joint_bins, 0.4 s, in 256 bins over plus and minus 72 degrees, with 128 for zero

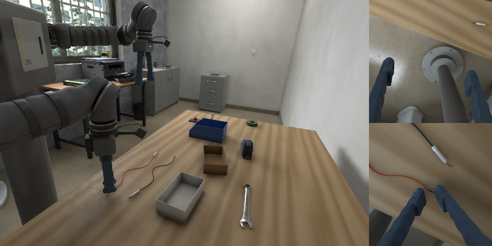R joints 21 62 -32 123 105 -119 74, 390 -342 33, 0 2 -100, 19 -98 -2, 18. L joints 94 26 -80 102 140 -125 100, 487 66 257, 0 0 -100, -35 -94 0, 124. Camera 497 -831 398, 18 92 -35, 98 -17 5

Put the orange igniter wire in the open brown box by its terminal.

122 124 133 128 126 123 67 37 128 128 128 128 128 128 128 255
